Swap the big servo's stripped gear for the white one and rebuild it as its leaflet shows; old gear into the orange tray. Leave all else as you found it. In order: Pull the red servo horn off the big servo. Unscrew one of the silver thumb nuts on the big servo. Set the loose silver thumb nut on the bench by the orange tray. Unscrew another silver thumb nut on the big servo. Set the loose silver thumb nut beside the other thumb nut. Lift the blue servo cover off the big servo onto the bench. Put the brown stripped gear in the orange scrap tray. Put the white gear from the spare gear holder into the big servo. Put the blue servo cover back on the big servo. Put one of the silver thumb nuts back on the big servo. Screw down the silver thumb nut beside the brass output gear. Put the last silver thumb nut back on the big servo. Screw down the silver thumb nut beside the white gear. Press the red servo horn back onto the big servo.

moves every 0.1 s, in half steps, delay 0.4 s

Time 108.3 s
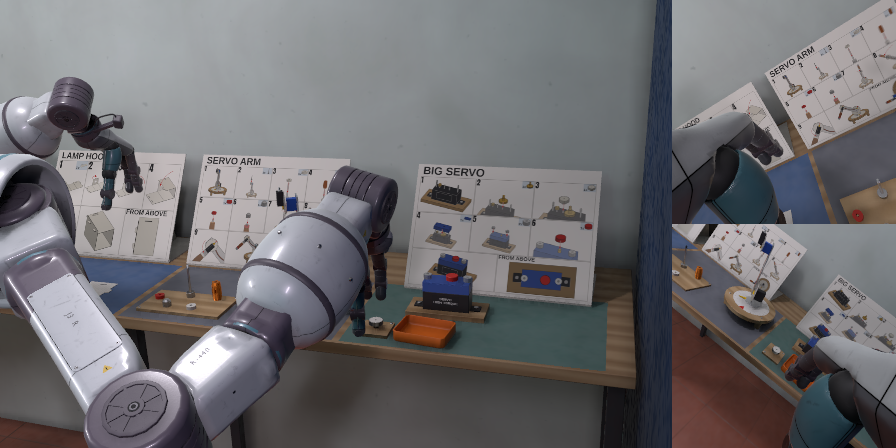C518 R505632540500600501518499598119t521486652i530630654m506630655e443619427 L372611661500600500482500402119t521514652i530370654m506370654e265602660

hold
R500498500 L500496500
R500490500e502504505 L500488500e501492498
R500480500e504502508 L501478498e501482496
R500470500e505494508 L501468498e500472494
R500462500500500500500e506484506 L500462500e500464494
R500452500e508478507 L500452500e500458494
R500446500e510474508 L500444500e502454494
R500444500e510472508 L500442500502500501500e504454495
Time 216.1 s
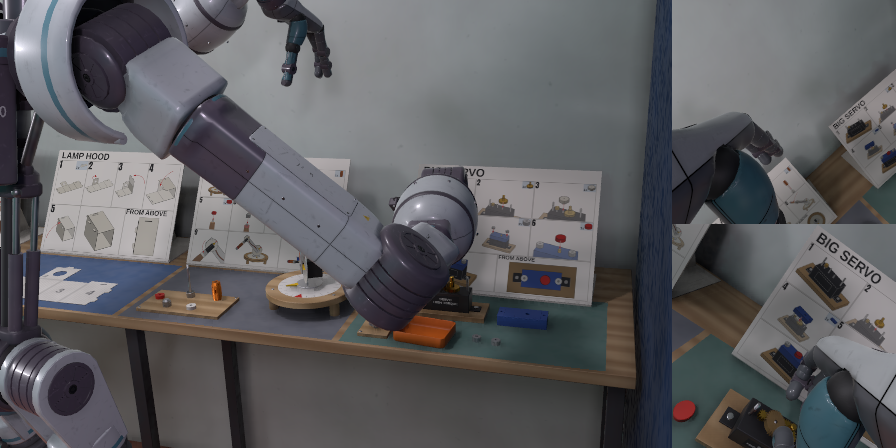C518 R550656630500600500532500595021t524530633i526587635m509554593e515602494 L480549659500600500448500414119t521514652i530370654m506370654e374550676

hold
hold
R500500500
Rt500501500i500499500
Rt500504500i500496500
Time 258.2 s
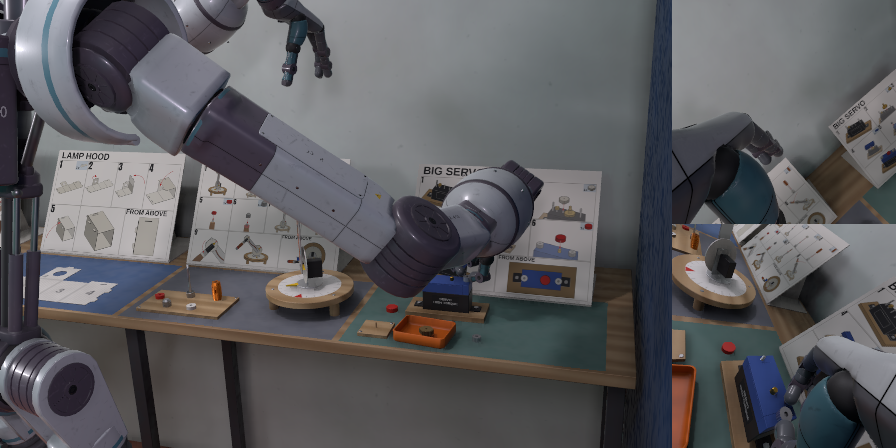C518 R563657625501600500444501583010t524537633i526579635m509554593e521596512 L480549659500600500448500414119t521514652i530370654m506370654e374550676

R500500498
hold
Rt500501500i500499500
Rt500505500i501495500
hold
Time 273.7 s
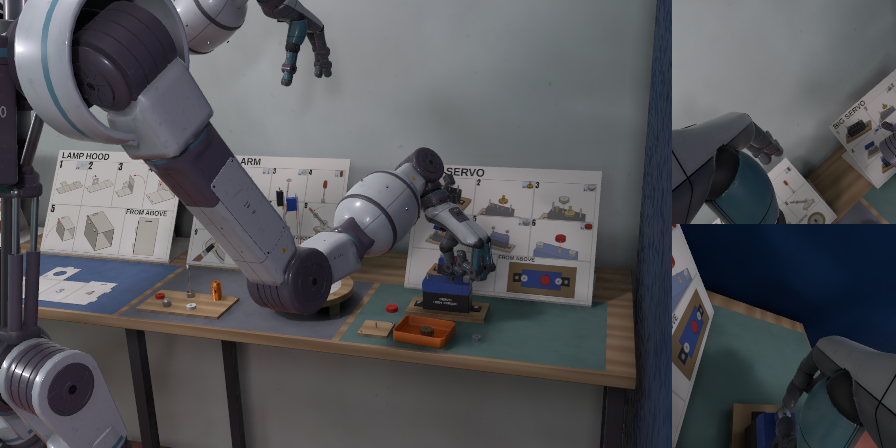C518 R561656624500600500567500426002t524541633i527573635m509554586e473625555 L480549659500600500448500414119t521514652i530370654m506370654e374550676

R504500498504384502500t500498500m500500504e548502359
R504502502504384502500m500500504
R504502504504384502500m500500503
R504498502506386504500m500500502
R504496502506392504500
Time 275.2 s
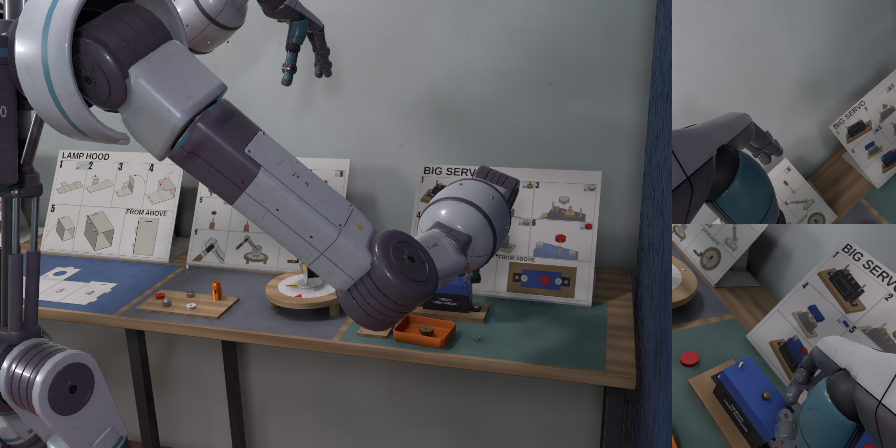C518 R562657626501600499485501599009t524538633i526579635m509554592e514604503 L480549659500600500448500414119t521514652i530370654m506370654e374550676

R496498504498410502500
R496500502496452502500
hold
hold
hold
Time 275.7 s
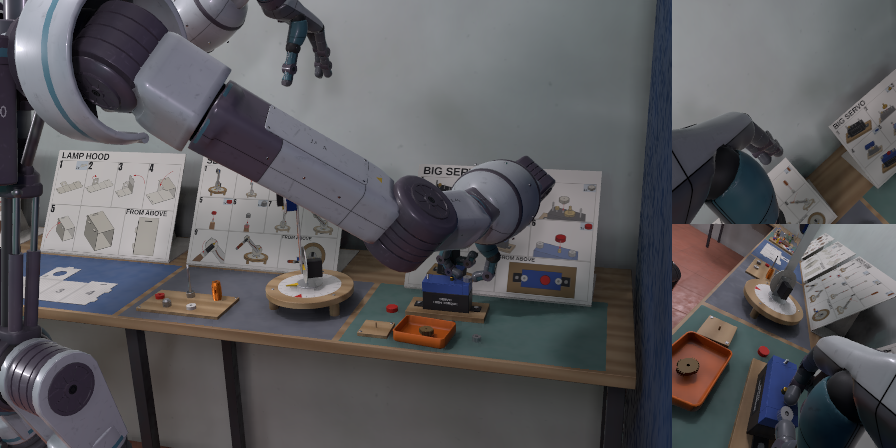C518 R562657626501600501412500547009t524538633i526579635m509554592e523591529 L480549659500600500448500414119t521514652i530370654m506370654e374550676

Rt500503500i500497500
Rt501505500i501496500
Ri501496500
Rt500499500i500496501
R500500500t500498500i500496501
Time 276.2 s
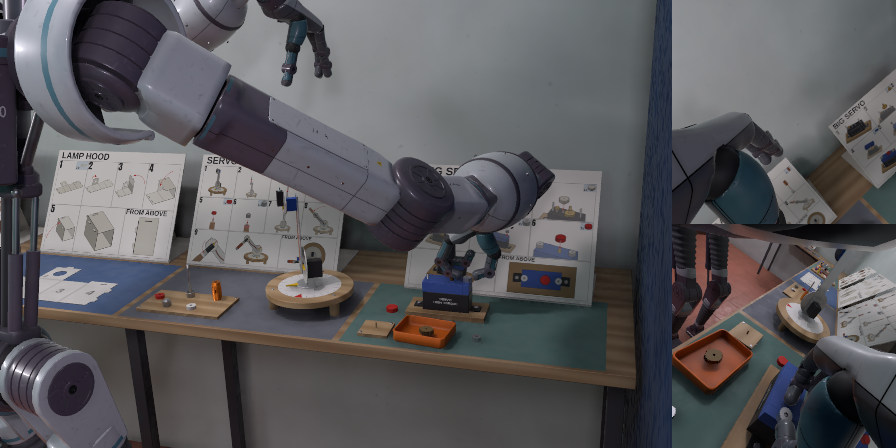C518 R562657626500600500404500528008t524538633i526578635m509554592e523588537 L480549659500600500448500414119t521514652i530370654m506370654e374550676

Rt500501499i500499499
Rt500503499i500498498m500500498
Rt501505499i501497498m500500497
R502502500500524500500m500500497
R502504500500568500500t500504499m500500497
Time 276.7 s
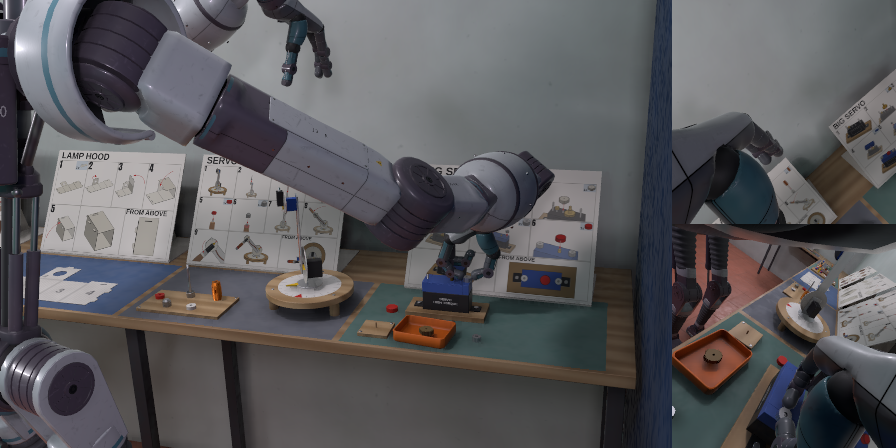C518 R562657626500600500404500528004t524539633i527573636m509554592e523588537 L480549659500600500448500414119t521514652i530370654m506370654e374550676

R504504496500600500500e494542376
R504504494502608500500m500500498
R504504494502606500500
R502506496502604500500e463548394
R500504498502602498500e431578427
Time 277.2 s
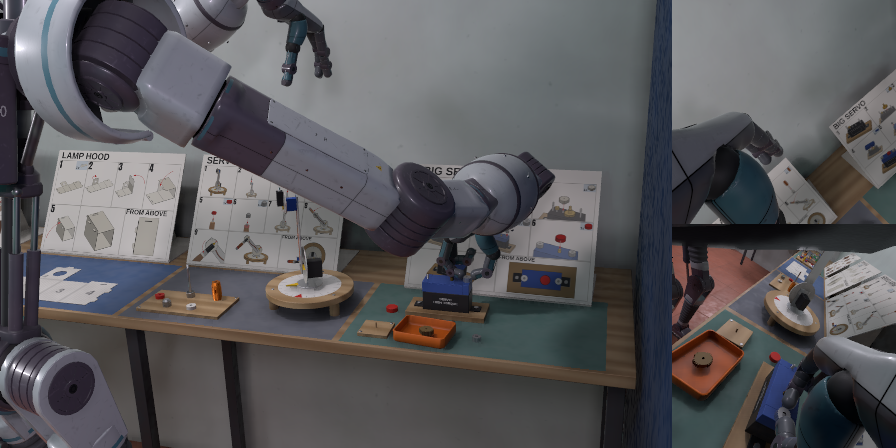C518 R562657626500600499412501547002t524541633i527573635m509554589e523591531 L480549659500600500448500414119t521514652i530370654m506370654e374550676

R500506498502598498500e408598459
R500506496502596498500e412588475
R500506496500594498500
R500506496500596496500e424562505
R498506496498598496500
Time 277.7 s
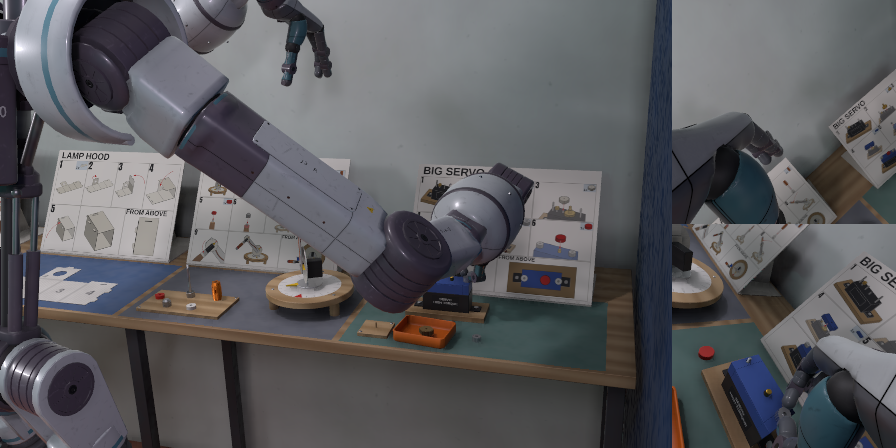C518 R563657626499600498485502599002t523541633i527573635m509554587e515603504 L480549659500600500448500414119t521514652i530370654m506370654e374550676

R496504496498606496500
R496504498498612498500
R496504498496616498500
R496504500496616496500
R496504500494616496500
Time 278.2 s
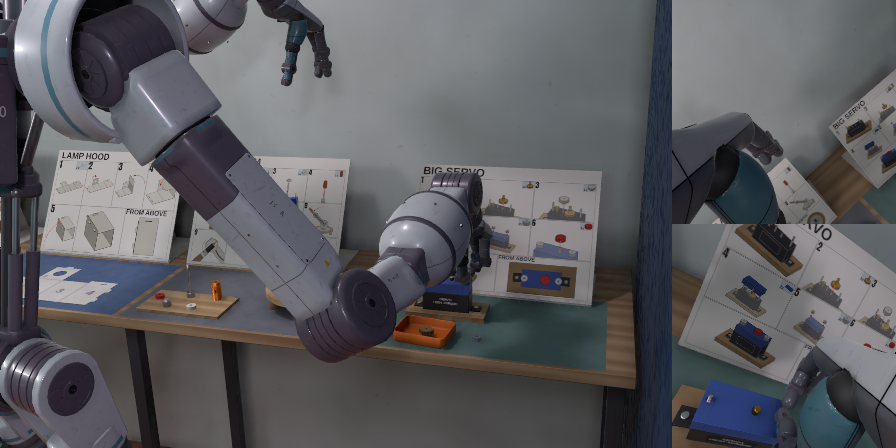C518 R563657625499600500564501577002t523541633i527573635m509554587e495621504 L480549659500600500448500414119t521514652i530370654m506370654e374550676

R494502502494616498500t503504499i500498500e466488636
R494502504494618498500e484470636
R496502504494606498500
R496502504494566498500
R498502502494526500500t502505498i500497499m500500498
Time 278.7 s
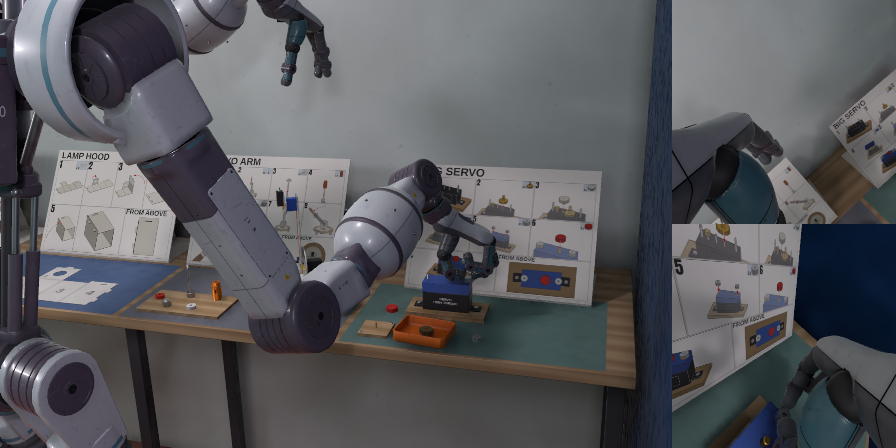C518 R562657624499600502599501487002t523541633i527572635m509554587e475631532 L480549659500600500448500414119t521514652i530370654m506370654e374550676

Rt502506498i501494498
Rm500501498
Rt501505498i500496498m500500499
Rt500501499i500499499m500500501
Rt500499500i500501500
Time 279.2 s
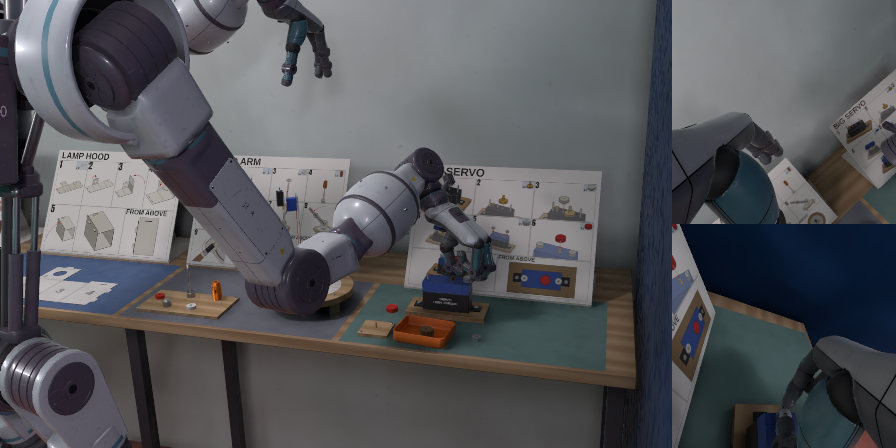C518 R562656624500600501567501426002t524541633i527573636m509554586e472625556 L480549659500600500448500414119t521514652i530370654m506370654e374550676

Ri500501500
Rt500498500i500502500
Rt500498500
Rt500496500i499504500
Rt500494500i499507500m500500502
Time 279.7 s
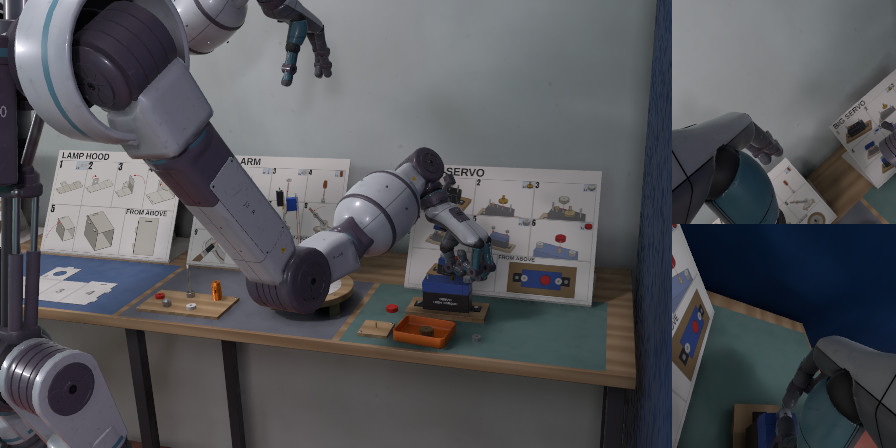C518 R562656624500600500567500425002t524541633i527573635m509554586e472625556 L480549659500600500448500414119t521514652i530370654m506370654e374550676

Rt500496500m500500505
Rm500500505
R500498498m500500504
R500486492500496500500
R502474482500488500500
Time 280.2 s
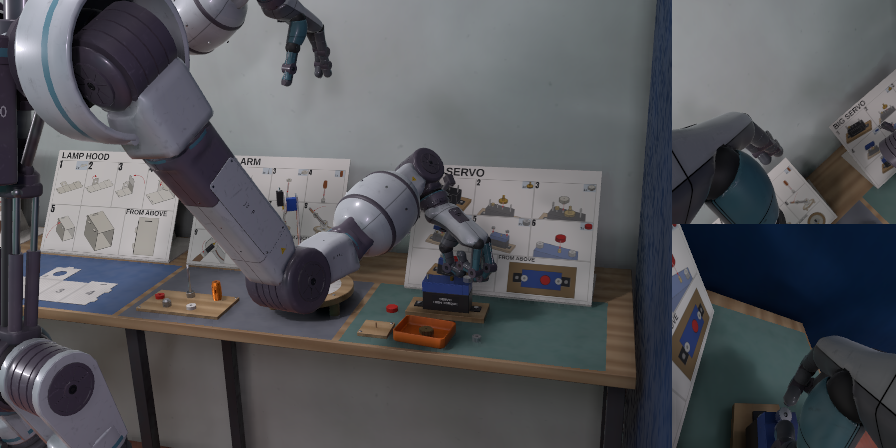C518 R562657624500600500567500425011t524536633i526580635m509554587e472625556 L480549659500600500448500414119t521514652i530370654m506370654e374550676

R501472458500464500500m500500501
R503480438502438500500e512536374
R503490430502416502500e516536338
R503494434502406502500e522522330
R503498442502402502500e526508328
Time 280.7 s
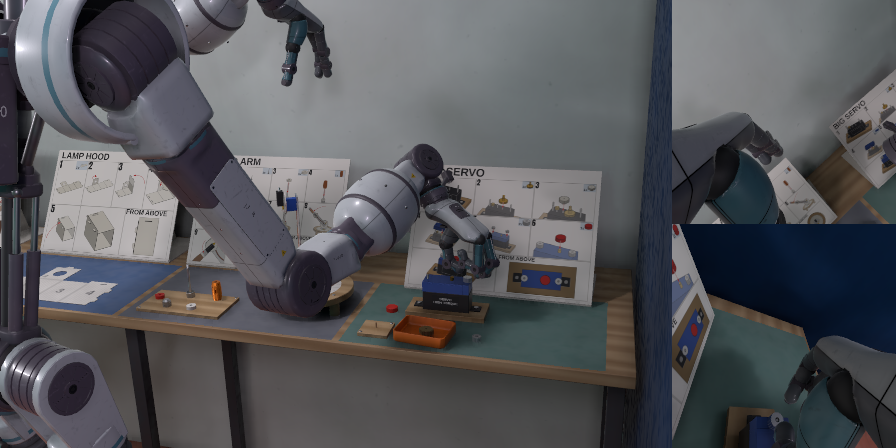C518 R562653622500600500571500430013t524535633i526582635m509554592e472626554 L480549659500600500448500414119t521514652i530370654m506370654e374550676

R503502448502402502500e532490330
R503502450504402502500e540472333
R501506450504402502500
R501516450504402504500
R501526456506402504500
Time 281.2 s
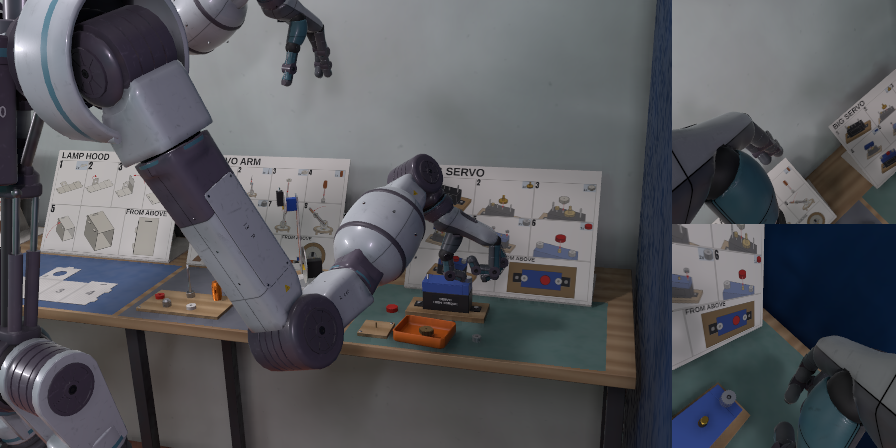C518 R562651606500600498600500500013t524535633i526582635m509554593e477632516 L480549659500600500448500414119t521514652i530370654m506370654e374550676

R504544472506406504500
R502562486504416504500
R504562496504442504500
R504550500504468504500
R500528500504486504500
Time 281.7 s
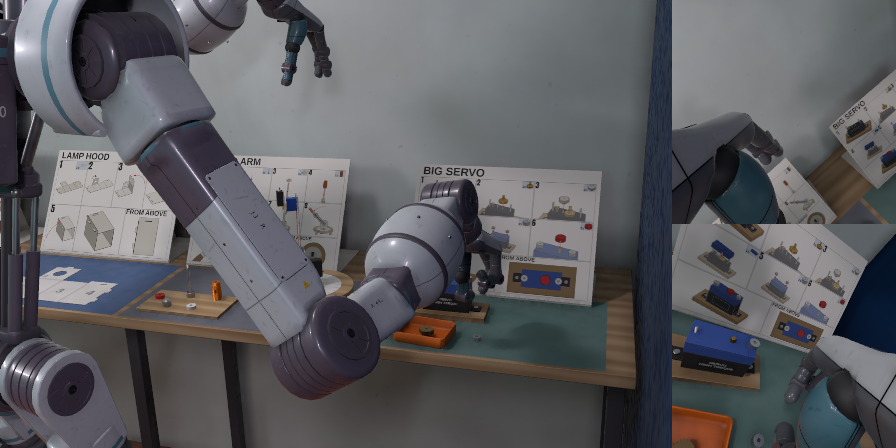C518 R562655594501600498564501576013t524535633i526582635m509554593e490619478 L480549659501600500448500414119t521514652i530370654m506370654e374550676

hold
R500500498
hold
hold
R502504502
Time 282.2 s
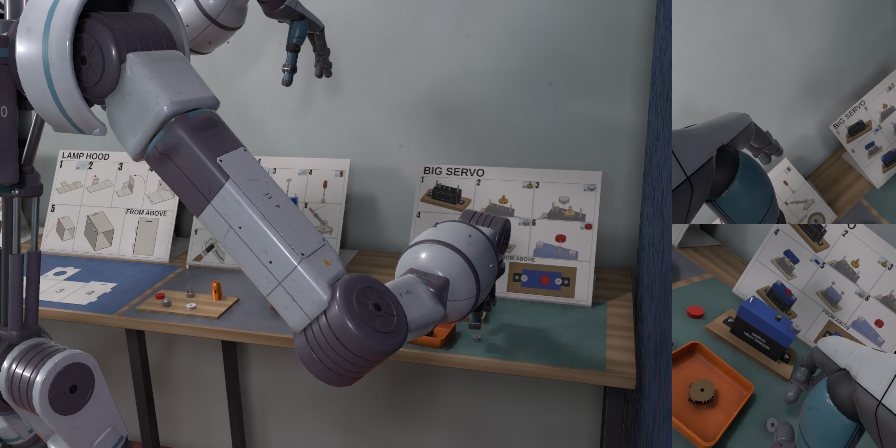C518 R562667594500600500532500595013t524535633i526582635m509554593e499610471 L480549659500600500448500414119t521514652i530370654m506370654e374550676

R502520502
R500538500
R500546500
R500542500
R500532500
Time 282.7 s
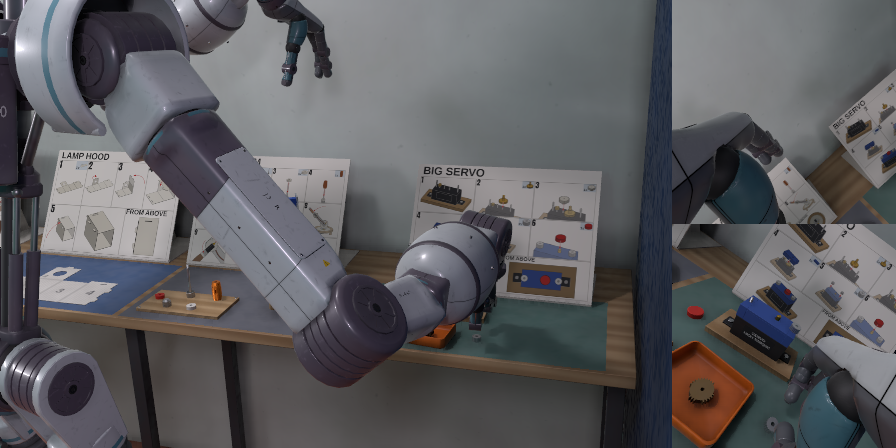C518 R562667594500600500532500595013t524535633i526582635m509554593e498610471 L480549659500600500448500414119t521514652i530370654m506370654e374550676

R500520500
R500508500
hold
hold
hold
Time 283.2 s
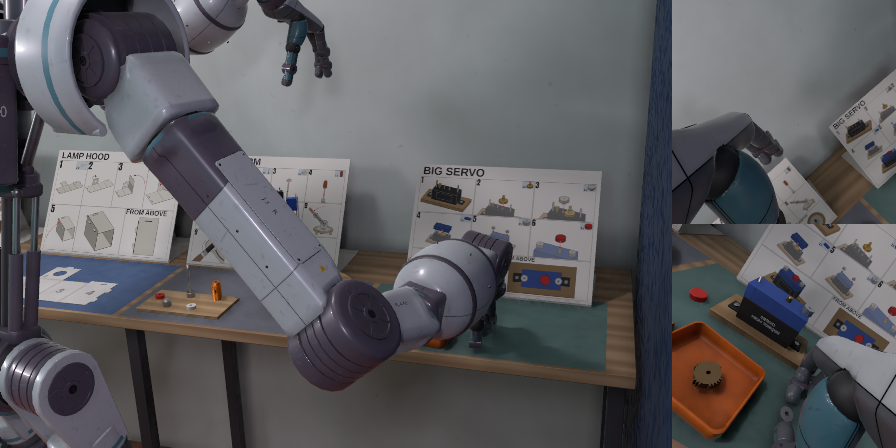C518 R563677594499600500532500595013t524535633i526582635m509554593e496613473 L480549659500600500448500414119t521514652i530370654m506370654e374550676

Rt500501500i500500501
Rt500505500i500496501
hold
R500506498i500496501
Ri500496501
Rt500501500i500496501
Rt500502500i500496501
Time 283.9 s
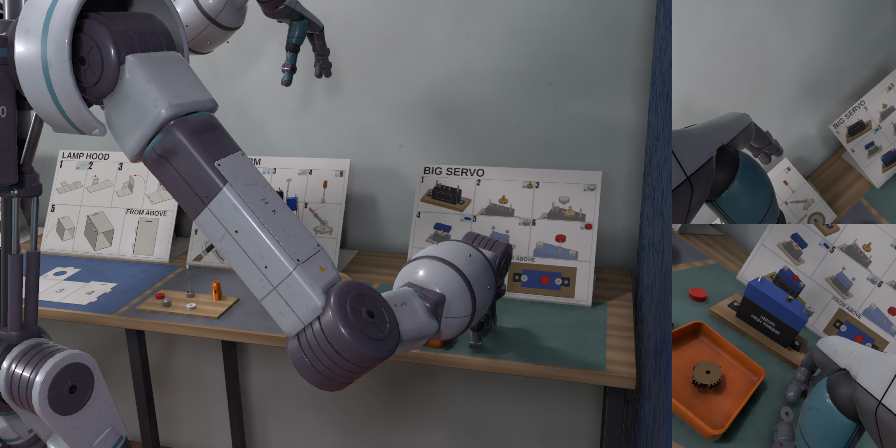C518 R563677594500600501532499595011t524536633i526581634m509554593e496613473 L480549659500600500448500414119t521514652i530370654m506370654e374550676

Rt500499500i500500501
Rt500501499i500499500m500500498
Rt501503498i501497499m500499496
Rt501504498
R500498498t501505498i501495499m500500496
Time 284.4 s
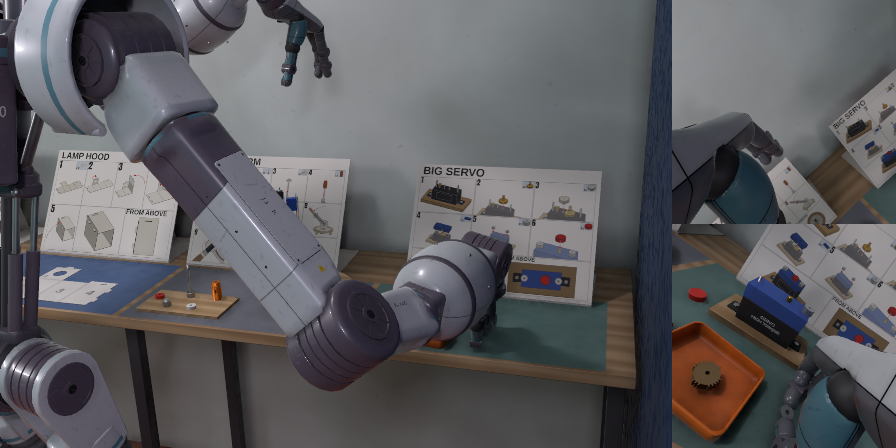C518 R563677594500600501532499595005t524540633i527575635m509554593e496613473 L480549659500600500448500414119t521514652i530370654m506370654e374550676

R500486498m500500496
R500468498m500500496
R500448500t500505499m500500496
R500428500498494500500i500495498m500500496e520478490
R500412504500482500500m500500496
R496404514500454500500
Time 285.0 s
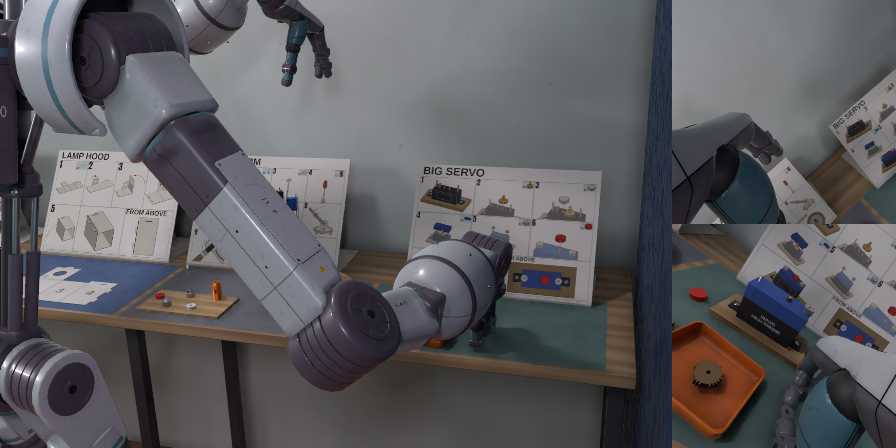C518 R563676594500600500532500595003t525541632i527574635m509554587e496613473 L480549659500600500448500414119t521514652i530370654m506370654e374550676

R488410528500426502500i501495498m500501498e574440529
R479438548500410502500e569458569
R467470564500404504500e555480603
R461488574500404504500m500501499e544492627
R461494574500404502500
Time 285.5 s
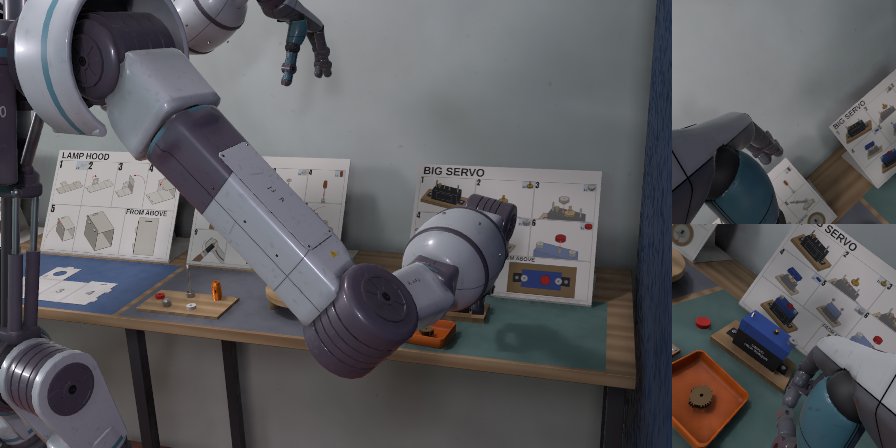C518 R562658595501600500517500598003t524541633i527574635m509554581e504605471 L480549659500600500448500414119t521514652i530370654m506370654e374550676

R459498577500402502500
R457498579500404502500
R455498583498416502500
R455500581498430502500
R463504566498454500500
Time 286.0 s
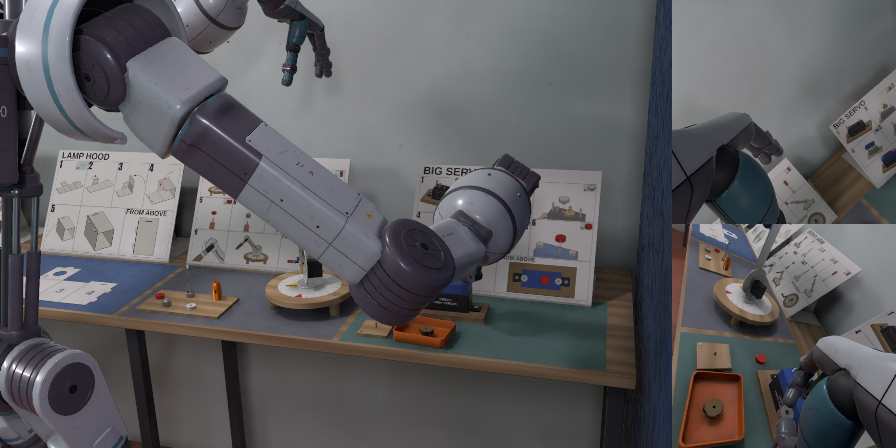C518 R554649610501600500440500580004t524541633i527574635m509555579e517599495 L480549659500600500448500414119t521514652i530370654m506370654e374550676

R473506548498476500500
R484506526
R492506514500498500500
R498506504
R498506502
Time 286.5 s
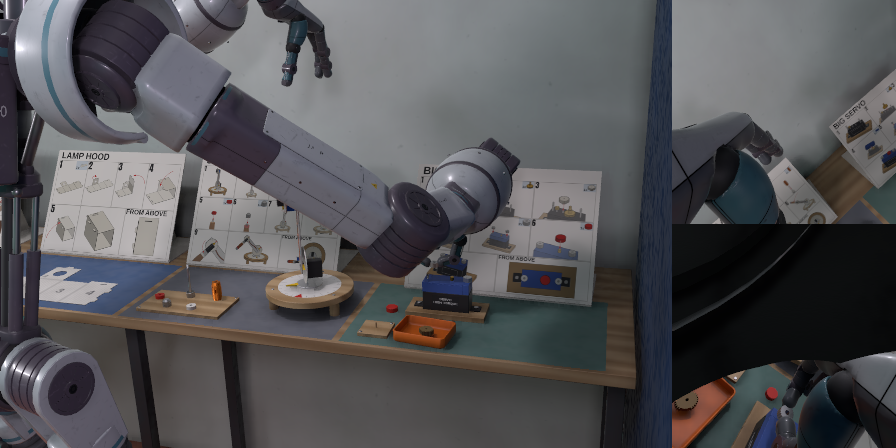C518 R544649629500600500403500525004t524541633i527574635m509556579e519596529 L480549659500600500448500414119t521514652i530370654m506370654e374550676

hold
R500502502
hold
hold
R500516500
